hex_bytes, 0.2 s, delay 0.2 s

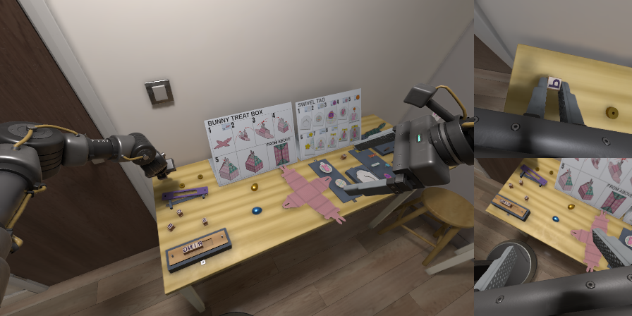R 241 278 259, -47 79 40, 48 -15 86, 110. L -321 646 564, -16 84 52, 94 -3 34, 18. Base. Camera 724, 0 70 71, 100 0 0

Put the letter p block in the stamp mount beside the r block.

8008008008008008000006B984D6E690A820681DF6800800800
